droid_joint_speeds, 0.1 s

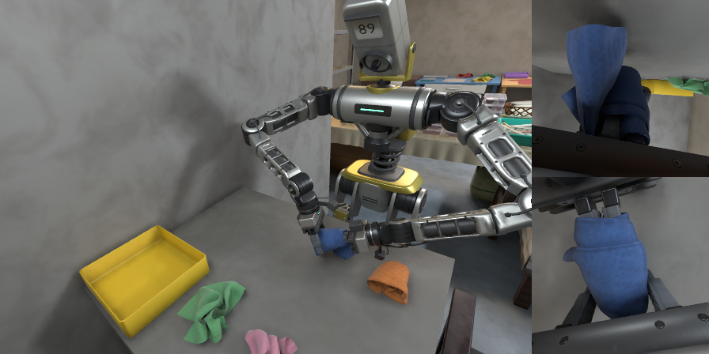R joints 78 27 -107 100 82 -50 -38, 385 -7 57, -3 36 -93, 93 35 10, 62. L joints 41 48 -88 109 111 0 107, 378 11 78, 36 -87 -34, 93 33 13, 4. Torso joints 449. Base. Camera 943 330 637, -63 -63 -45, -68 73 -8

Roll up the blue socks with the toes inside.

[0.00, 0.00, 0.00, 0.00, 0.00, 0.00, 0.00, 0.47, 0.00, 0.00, 0.00, 0.00, 0.00, 0.00, 0.00, 1.00, 0.000, 0.000, 0.000, 0.00]
